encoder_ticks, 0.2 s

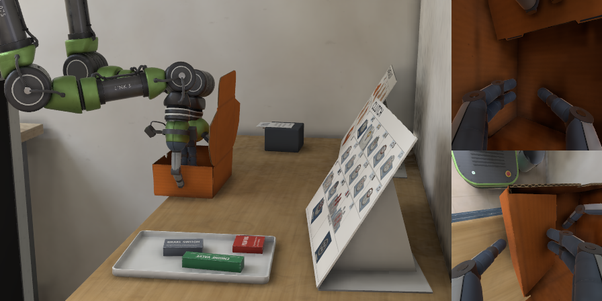R joints -26 6 92 -15 -104 -66, 457 -12 942, 0 40 -92, 0 92 40, 66, tips 0 -42 145, 12 40 146, -12 42 147. L joints -6 -2 94 11 -102 -4, 490 126 912, 47 -26 -84, -86 6 -51, 34, tips 0 26 145, 12 -25 147, -12 -25 147. Torso joints 795. Base. Camera 904 -1537 1367, -21 95 -23, 98 22 -1
1748,2112,3092,1872,861,1293,66,0,-42,145,12,40,146,-12,42,147,1976,2022,3121,2169,890,2000,34,0,26,145,12,-25,147,-12,-25,147,795,0,0,2048

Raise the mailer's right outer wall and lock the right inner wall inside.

1732,2123,3076,1861,856,1307,65,0,-41,146,12,39,147,-12,41,147,1976,2021,3109,2168,903,1998,51,0,43,148,12,-25,147,-12,-25,146,795,0,0,2048
